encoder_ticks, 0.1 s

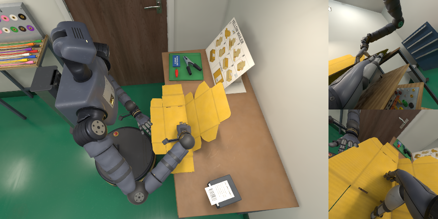R joints 35 44 -42 105 84 -74 -49, 456 -147 865, 1 3 -100, 3 100 3, 96, tips 15 -13 123, 21 106 124, 4 106 125, -13 106 122, -28 104 102. L joints -19 27 -49 109 -23 8 25, 268 -66 768, 40 -62 -67, -38 56 -74, 30, tips 56 -104 75, 27 -146 94, 4 -151 105, -18 -144 99, -40 -123 85. Torso joints 701. Base. Camera 360 -575 1901, 2 51 -86, 99 -10 -4
2449,2551,1568,3238,2999,1203,1494,96,15,-13,123,21,106,124,4,106,125,-13,106,122,-28,104,102,1835,2351,1494,3288,1790,2144,2338,30,56,-104,75,27,-146,94,4,-151,105,-18,-144,99,-40,-123,85,701,0,0,2048

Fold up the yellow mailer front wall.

2452,2544,1556,3229,2986,1195,1499,96,16,-12,123,20,106,124,4,106,126,-13,106,122,-28,104,102,1873,2387,1443,3378,1804,2016,2362,31,56,-104,75,27,-146,94,4,-153,102,-17,-144,98,-40,-123,85,700,0,0,2048
